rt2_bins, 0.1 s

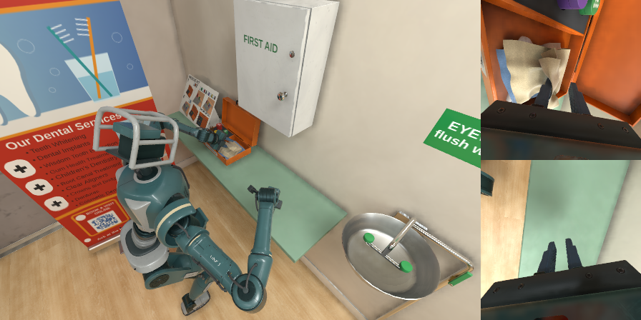R 416 -294 122, 41 24 -88, 77 43 47, 20. L 535 222 83, 77 0 -64, 64 0 77, 33. Base. Camera -4 -684 935, 41 60 -69, 81 -59 -4

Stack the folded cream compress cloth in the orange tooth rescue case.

0 128 128 128 128 128 128 209 128 128 128 128 128 128 167 128 128 128
